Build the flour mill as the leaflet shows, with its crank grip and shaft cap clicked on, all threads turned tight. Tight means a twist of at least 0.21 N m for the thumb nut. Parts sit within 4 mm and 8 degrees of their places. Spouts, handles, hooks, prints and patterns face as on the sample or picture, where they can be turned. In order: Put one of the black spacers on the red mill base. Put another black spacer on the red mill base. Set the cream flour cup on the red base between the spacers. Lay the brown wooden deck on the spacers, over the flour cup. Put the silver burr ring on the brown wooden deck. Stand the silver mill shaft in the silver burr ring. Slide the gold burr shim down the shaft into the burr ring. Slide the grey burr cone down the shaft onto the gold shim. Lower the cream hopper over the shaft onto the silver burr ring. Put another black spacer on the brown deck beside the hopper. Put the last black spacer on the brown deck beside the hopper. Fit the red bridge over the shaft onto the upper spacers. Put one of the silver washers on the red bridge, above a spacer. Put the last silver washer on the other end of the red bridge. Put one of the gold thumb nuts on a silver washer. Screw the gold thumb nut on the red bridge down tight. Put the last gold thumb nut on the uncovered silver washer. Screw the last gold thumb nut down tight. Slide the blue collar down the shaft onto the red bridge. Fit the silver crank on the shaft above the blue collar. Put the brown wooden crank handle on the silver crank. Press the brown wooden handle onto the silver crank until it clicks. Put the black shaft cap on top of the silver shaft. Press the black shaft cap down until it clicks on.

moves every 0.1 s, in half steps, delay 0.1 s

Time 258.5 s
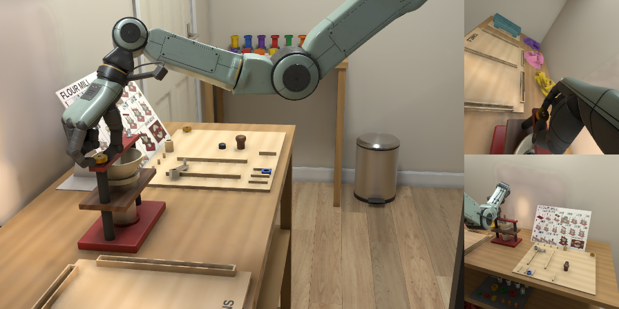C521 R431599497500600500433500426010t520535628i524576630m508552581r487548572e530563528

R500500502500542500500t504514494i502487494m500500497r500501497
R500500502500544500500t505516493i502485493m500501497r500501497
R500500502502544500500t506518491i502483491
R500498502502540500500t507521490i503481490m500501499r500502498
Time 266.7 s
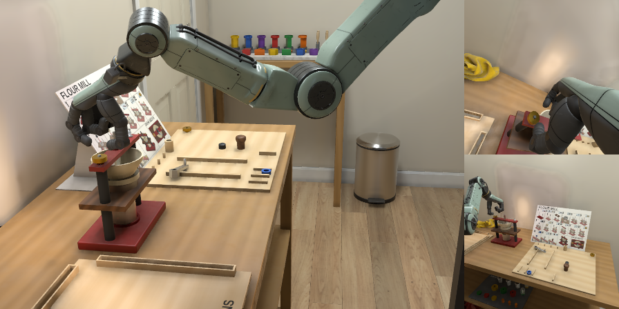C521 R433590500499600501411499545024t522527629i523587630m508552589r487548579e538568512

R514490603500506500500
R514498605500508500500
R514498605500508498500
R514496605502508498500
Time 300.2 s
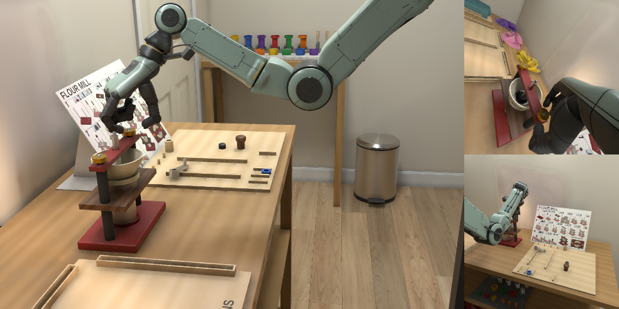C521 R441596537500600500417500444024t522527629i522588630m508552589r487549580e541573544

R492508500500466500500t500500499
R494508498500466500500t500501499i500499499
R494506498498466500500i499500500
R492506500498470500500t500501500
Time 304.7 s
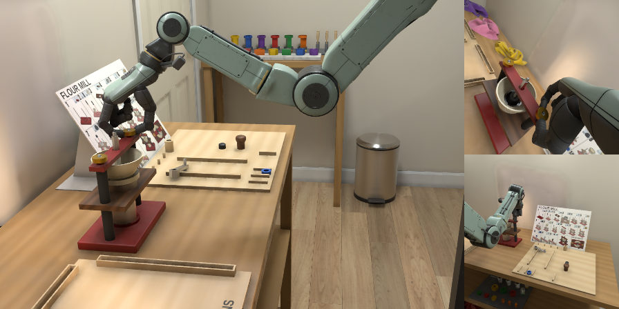C521 R439599538500600499403499477010t521536628i529575631m508553576r487551568e544576541

R502500498502550500500
R502500498502552500500
R500500498500552500500
R500500496500548498500
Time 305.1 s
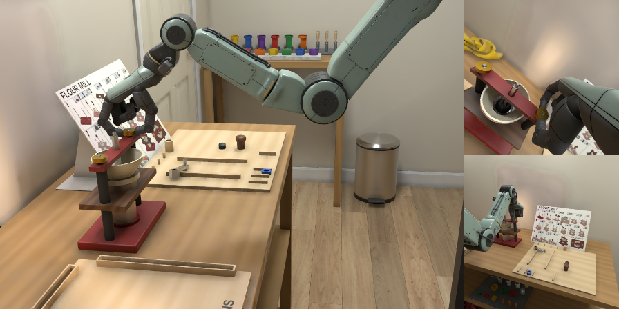C521 R439599538499600499401499515010t521536628i529575631m508554575r487552567e547579536

R500500496502538498500
R500500498502526498500t508519491
Rt509519491
R498500498502504498500
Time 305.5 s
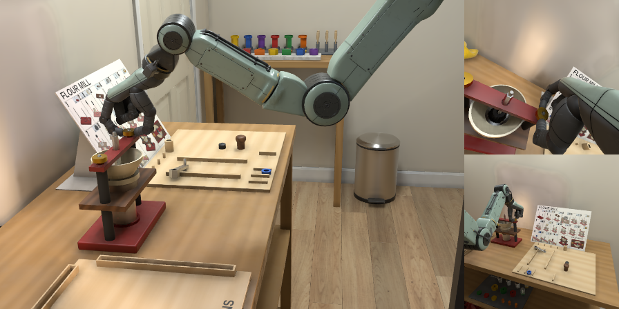C521 R439599538499600499408500539010t520536628i530575631m508554575r487552567e547579532

hold
hold
R498500498502506498500
R498500498500512500500
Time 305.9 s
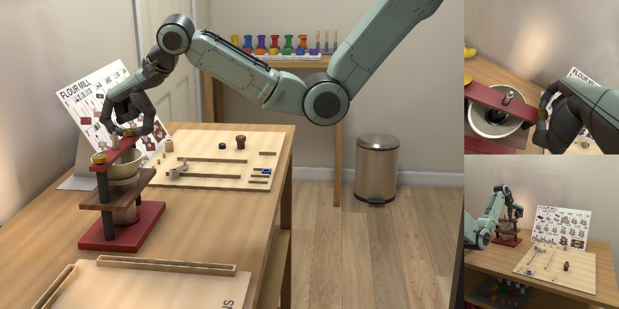C521 R439599538499600500408499540010t521535629i530575631m508554575r487552567e547579531

R498500496500518500500t510519491
R498500496502524498500
R498500498502526498500
R498500496500526498500
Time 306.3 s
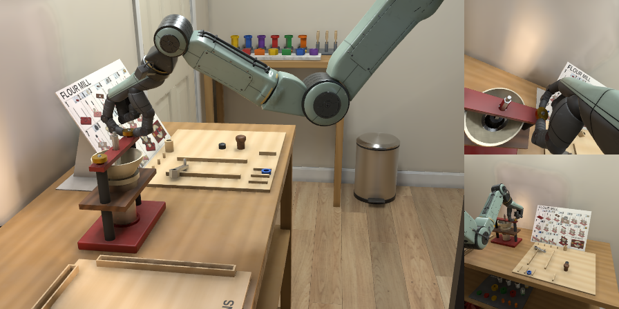C521 R440599538499600500415499552011t522535629i530575631m508554575r487552567e546578530

R498500496500528498500
R498500498500528498500
R500500502502526498500
R504498502502526498500t503516493i498483490
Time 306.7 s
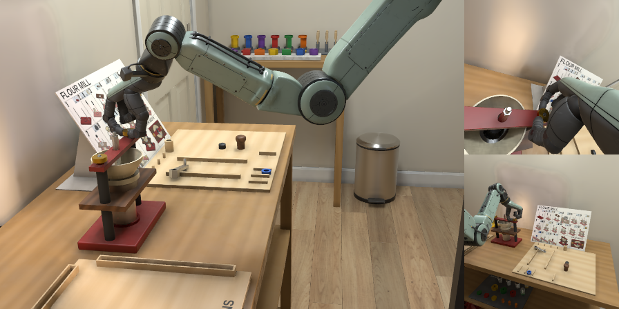C521 R439599537499600499427500568009t528536628i529573631m508554575r487552567e544577527

R504500504500526498500i498484490
R504500506500526498500t503515493i499484491
R510498507500528498500t494512494i501486492
R514496505500528498500t492508496i501489494
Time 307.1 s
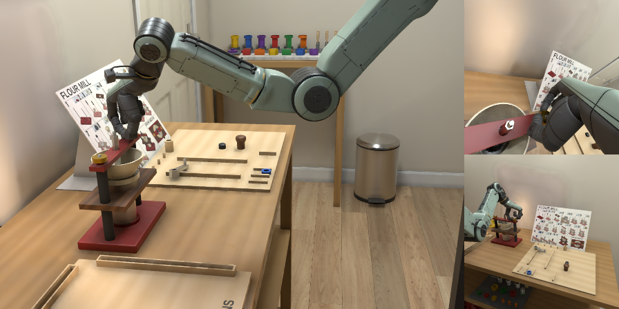C521 R438599537499600500441500581003t532541626i525571629m508554575r487552567e541574525

R514496507500526498500t493507497i501490495
R514498507500524500500i502491496
R514498507500522500500t496506497i502492496
R514498507502516498500t496505497i501493496
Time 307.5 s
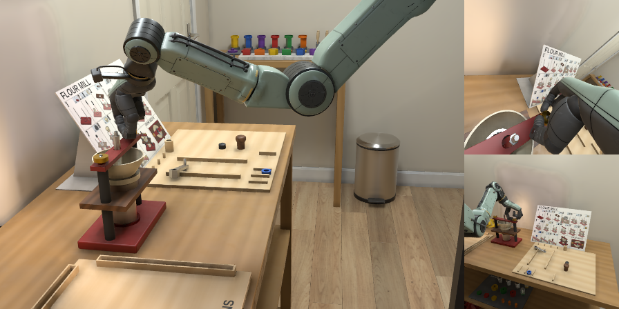C521 R438599537499600500457500590005t527539627i525571629m508554575r487552567e537570523

Rt496504498i500494497
Ri500495497
Rt497504498
hold
R512500505t498503500i501495498
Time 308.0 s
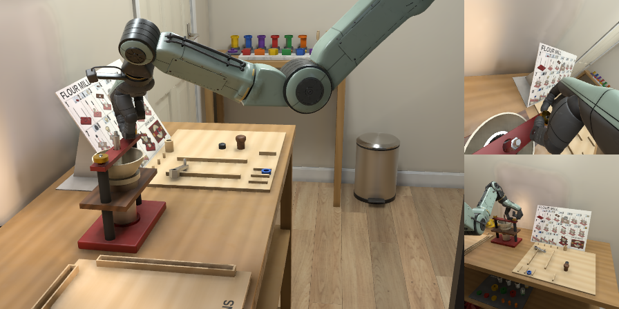C521 R438599537500600500461499592006t526538627i524572630m508554575r487552567e536569522

R510500505t499501499i500498499
R510500503t500500499i499500500
R508500502t500499500i500500499
R504500500t498499500i500500499
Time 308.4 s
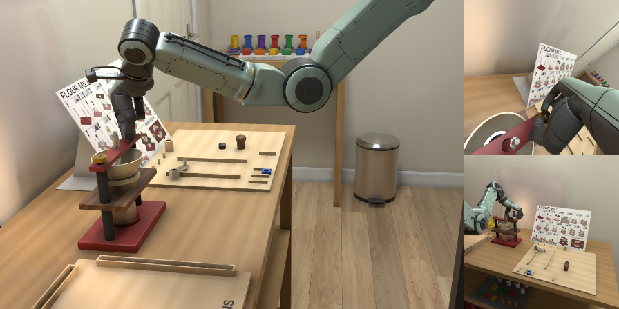C521 R438599537500600500462499592008t528537628i524574630m508554575r487552567e535568522

Rt498499500
R500500500t498497500i500502500
Rt497493500i499507500m500499504r500498503
Rt496490500i499513500m500498508r500497507
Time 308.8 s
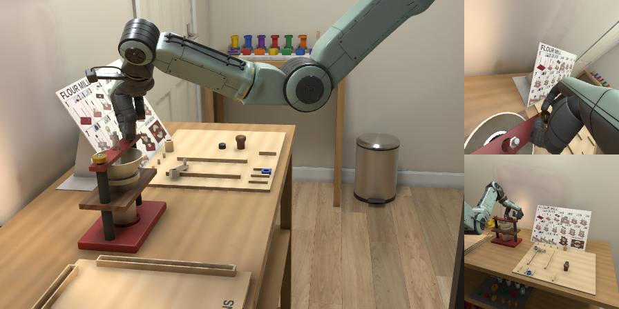C521 R438599537500600500462499592012t526534628i524576630m508554575r487552567e535568522

Ri499509500m500498509r500497508
Rt498498501m500499508r500499507
Rm500500506r500500505
Rr500500504
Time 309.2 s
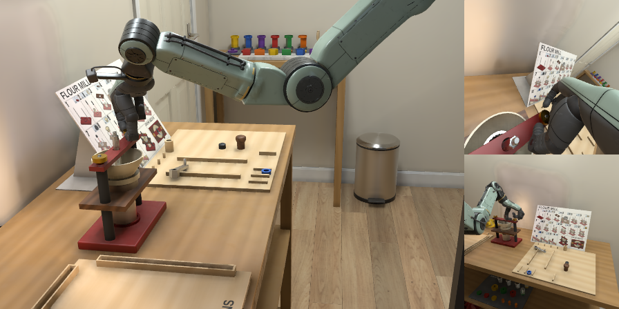C521 R438599537500600500462500592024t523526628i523586630m508552586r487549577e535568522

hold
Rm500500501
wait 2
R504500500
R508500502
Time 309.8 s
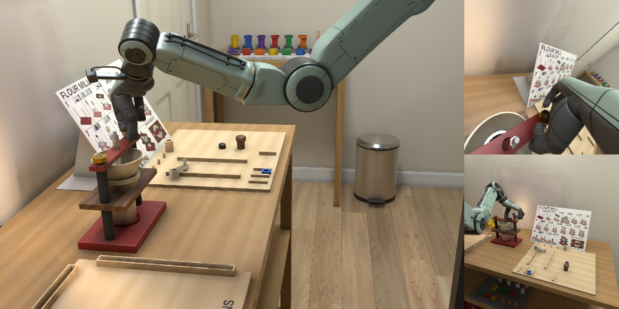C521 R438599537500600500461500592023t522527629i523586630m508552589r487548580e535568522

R510498503
R508498504
hold
hold
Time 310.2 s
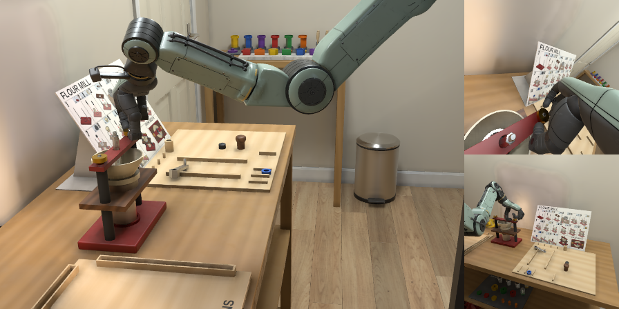C521 R440599537500600500461499592023t522527629i523586630m508552589r487548580e536569522

hold
R502500500500482500500t500501499
R500500502498460500500t500503499i500497500m500500499r500500499
R500500502498440500500t500501500i500499500m500501500r500500501
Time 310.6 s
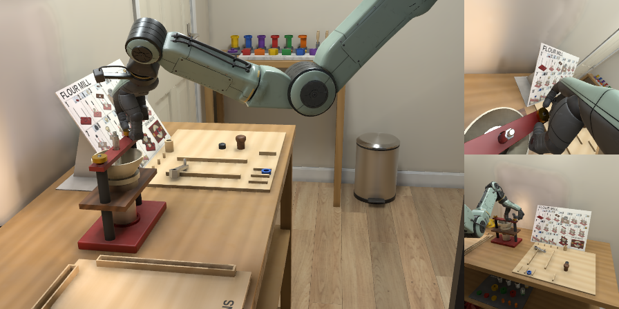C521 R440599537500600500452500588023t522527628i523586630m508552589r487548580e538570522

R500498504500428500500t500502500i500498500r500500499
R498500502500424502500t500500501i500500501r500500501
R496500500498424502500
R498500500498424500500
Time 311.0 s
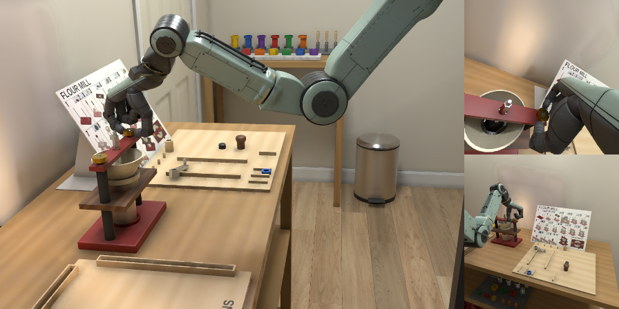C521 R440599538500600500414500551021t523529629i523584630m508553589r487548580e545577529

R498500502500424500500
R498500502498426500500
R498500500498436500500
R498498500498450502500r500500499
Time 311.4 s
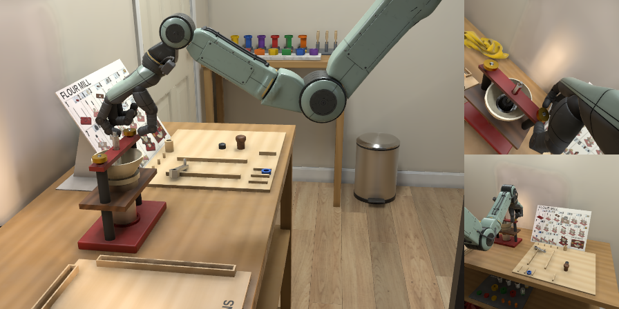C521 R439599538500600501400500497021t522529629i523584631m508553589r487548580e547579536

R500498500498472500500
R500500500498490500500
R500500500
hold
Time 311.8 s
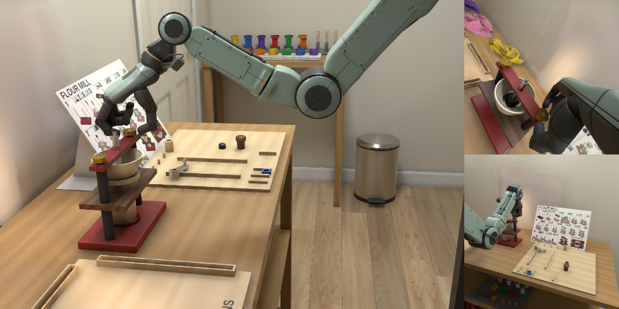C521 R439599538499600500402499478021t522529629i523584631m508553589r487548579e545577540

Rt500501500i500498500
Rt500505500i501495500
Rt500508500i501492500
Rt500510500i501495500
Rt500497500i500495500
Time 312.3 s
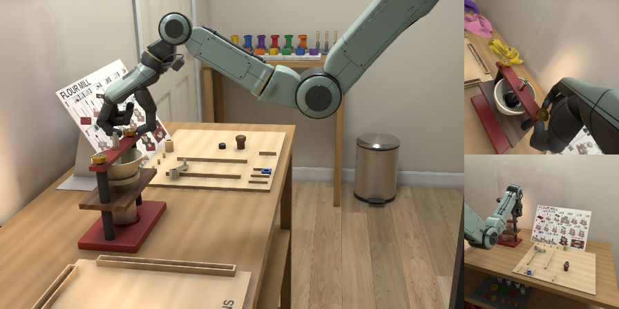C521 R439599538499600500402499478015t522532629i523579631m508553589r487548579e545577540

Rt501503497i501493497m500500499r500500499
Rt501513493i502484492m500499496r500500497
Rt502522489i504479487r500500496
Ri504481489m500500496
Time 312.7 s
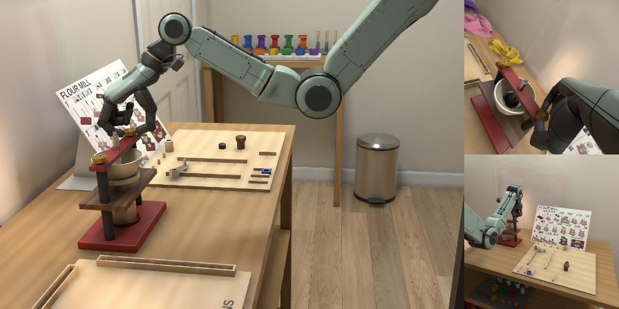C521 R439599538499600500402499478013t523533628i524576630m508553588r487549578e545577540

R502498500500508500500t502523490i504479489m500500496r500500497
R500498500500516500500m500500496r500500497
R500498500500526500500t502521491m500500496r500500497
R500498500500536500500i497482490m500500496r500501497
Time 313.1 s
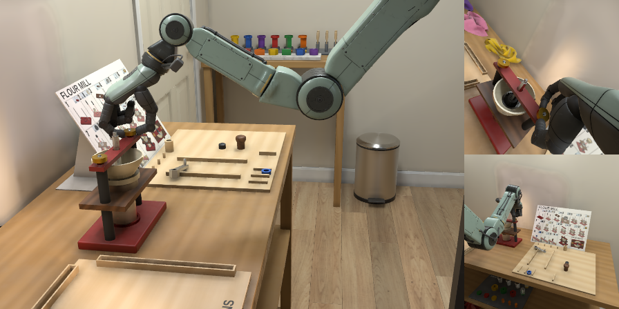C521 R439599537499600500401499484009t522535628i530574630m508552582r487549574e546578539

R500498500500538500500t504521490i496481489m500500496r500501497
R500498504500538500500r500501497
R501498510500534500500i500482490m500501498r500501497
R499498510500524500500t505518492i498483491
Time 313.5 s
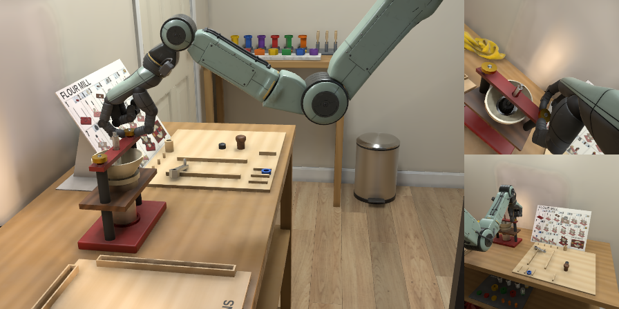C521 R439599537499600500401499512007t521537628i530572629m508552577r487550570e548580535

R498498508500514498500t505516492i495485491m500501499r500502499
Rt505515493i492487492m500501499
Rt505514493i493487492
Ri499487493
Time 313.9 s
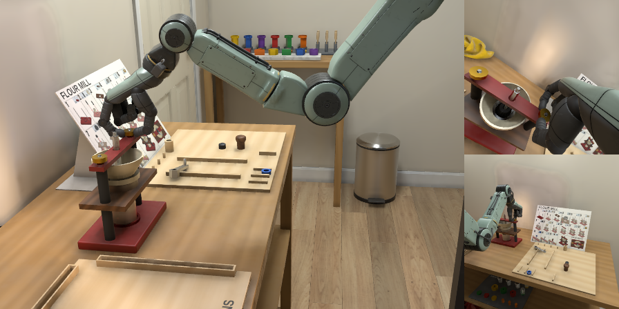C521 R439599536500600500403500523007t521537628i528573630m508554576r487552568e547579533

R501498516500502500500t505511495i501489495
R503498514t501504498i501495498
R501500510t499500500i501499500
R500500508t499499500i501500500
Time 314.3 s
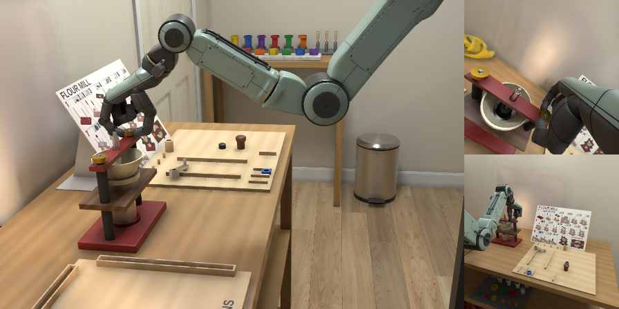C521 R439599536500600500402500522009t522536628i525574630m508554576r487552568e547579533

R500500504
R500500500t500499499i500500499
Rt500497499i499502499
Rt501493501i499507500m500499503r500499503
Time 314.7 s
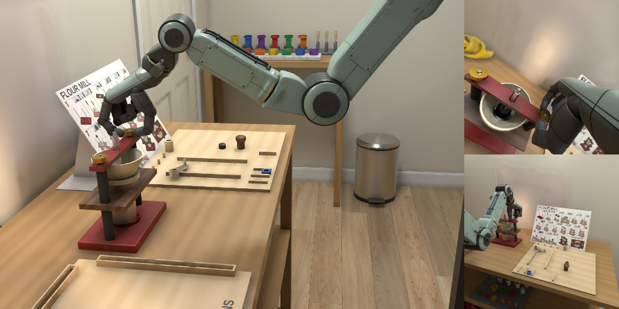C521 R439599536500600500403500523011t521535629i527575630m508554576r487552568e547579533

Rt501489501i497512500m500499507r500497507
R502500500t501494500i496511500m500500507r500497508
Rt500499499i497504500m500500507r500499506
Rm500500506r500500505
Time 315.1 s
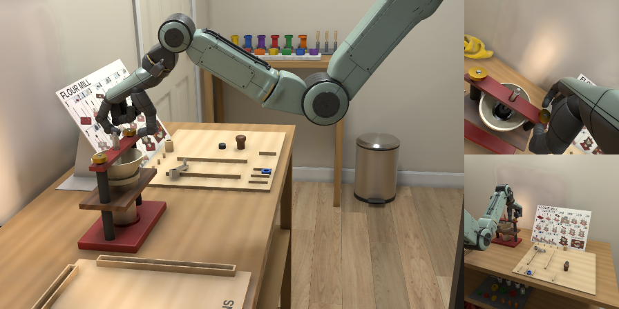C521 R439599536500600500403500524026t522525629i524587630m508553582r487549574e547579533

Rt500501500m500499505r500500503
Ri500499500m500499503
Rm500500502
R500500500r500500501
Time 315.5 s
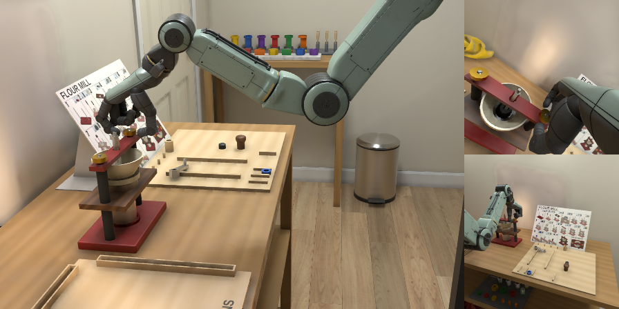C521 R439599536500600500403500524024t522526629i522586630m508553589r487549579e547579533

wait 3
R500500508
R501500514
R501500510
hold
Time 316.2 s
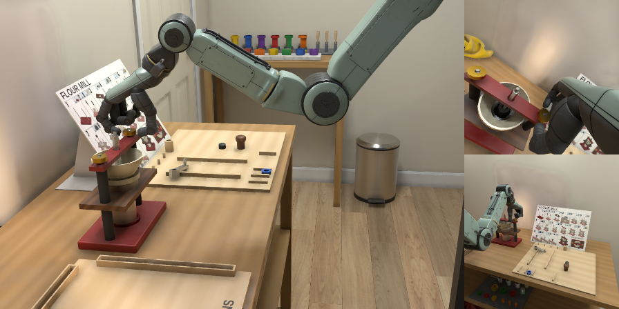C521 R439599537500600500403500523024t522526629i522586630m508553589r487549580e547579533

hold
hold
R500500500500482500500t500501500i500499500
R500500500500462500500t501504499i501496499m500500499r500500498
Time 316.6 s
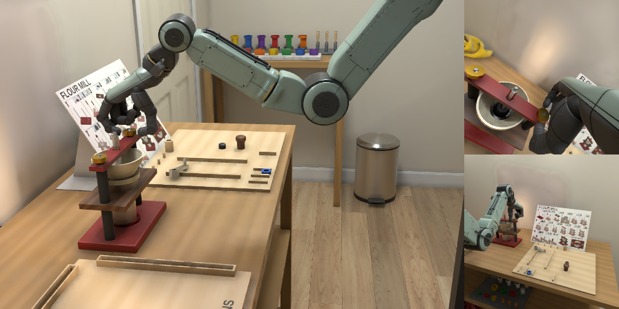C521 R439599538500600500403500524024t522526629i522586630m508553589r487549580e547579534

R498500502500456500500t500501500i500499500m499500500r500499500
R498498502500460500500t500504499i500496499m500500498r500500498
R500498500498476500500t500499501i500501501m500500501r500500501
R500500500498492500500
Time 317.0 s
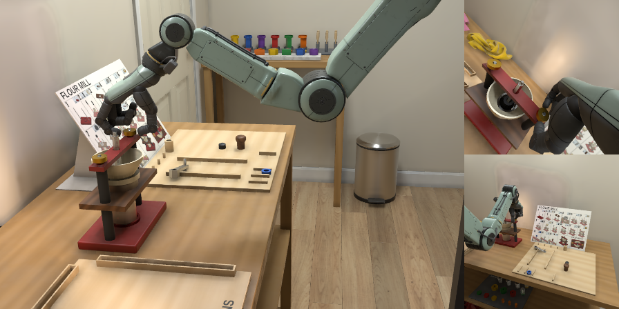C521 R439599538500600501400500494020t522529628i523583630m508553589r487548579e546578538

R500500500500498500500
hold
hold
Rt500502500i500498500
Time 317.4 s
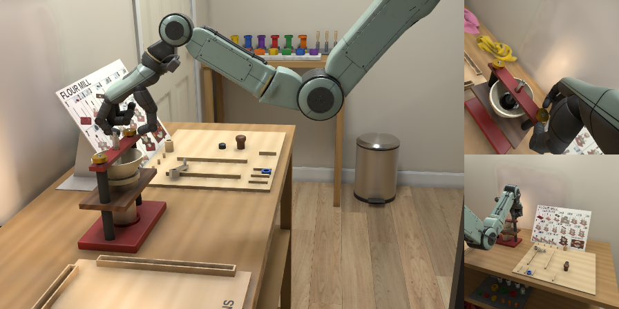C521 R439599538500600500401500490022t522528629i523584631m508553590r487549580e546578538

Rt500506500i500495500
Rt500509500i501492500
Rt500510499i501493500
R500500500t500497499i501495500
Rt500499498i500497498m500500499r500500499
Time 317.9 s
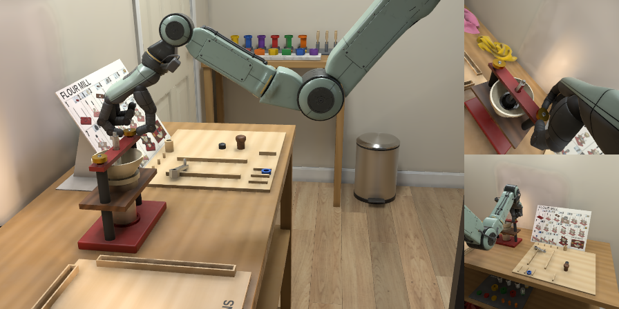C521 R439599538500600500401500490013t522533630i523578631m508553590r487549580e546578538

Rt501507496i501490495m500500496r500500497
Rt502515494i503486492r500500496
Rt502516494i503486493m500500496r500500496
Rt502517494i503484493m500500496r500500497
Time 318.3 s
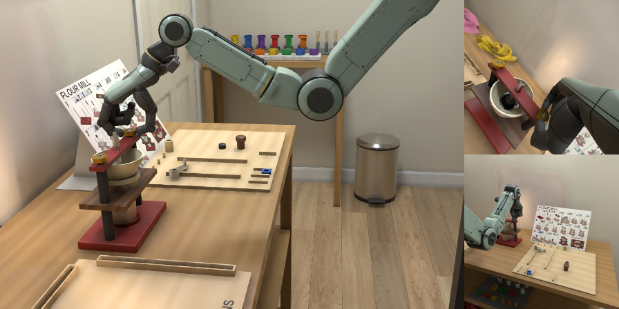C521 R439599538500600500401500490013t522533628i524576630m508553587r487549577e546578538

R500498500500502500500t501515495i502485494m500500496r500500497
R500498500500508500500t501510496i501489496m500500496r500500497
R500500500500514500500t501507497i501492497m500500496r500501497
R500500500500522500500m500500496r500501497
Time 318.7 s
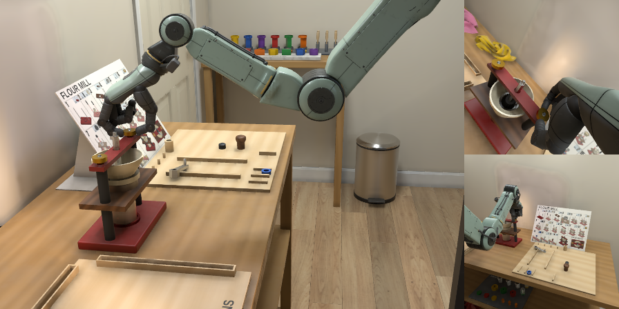C521 R439599538500600500400500492012t522534629i524576630m508553582r487549573e546578538

R500500500500528500500m500500497r500501497
R500500500500524500500i501491496m500501497r500501497
R500500500500518500500
Rt502508497i502490496r500502498
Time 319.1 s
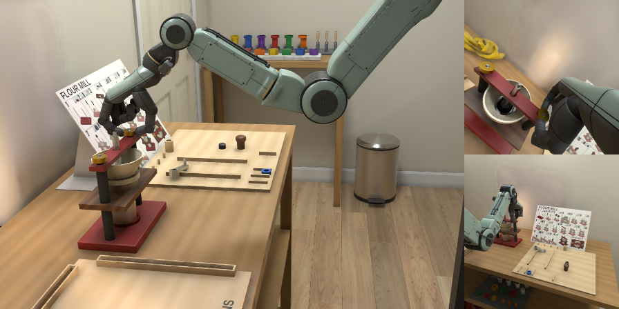C521 R439599537500600500400500510012t522534629i524576630m508553577r487550569e547579535

Rt502510496i502489495
Rt502512495i502487494
Rt503514494i502486493
R500500500500502500500t503516493i503484492
R500500502500508500500
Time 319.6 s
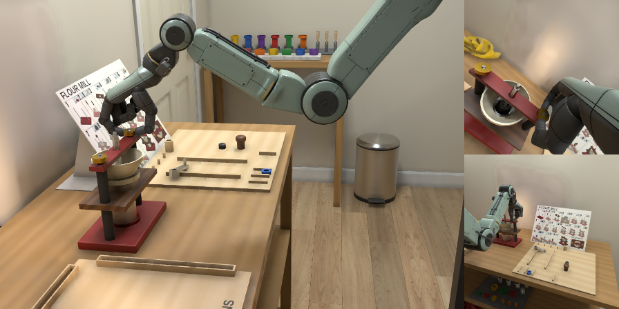C521 R439599537500600500401500514011t522534629i524576630m508554576r487552567e547579535

R500498500500514500500
R502498500500520500500
R502500500500526500500
R500500500502524500500
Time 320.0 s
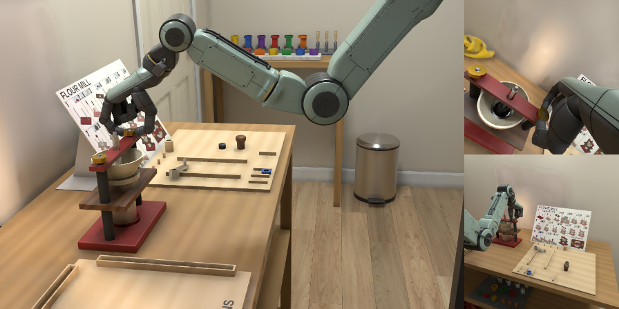C521 R439599538500600500403500523011t521535628i525575630m508554576r487552567e547579534

R500498500502516500500
R500498500500508500500
hold
R500498500500502500500
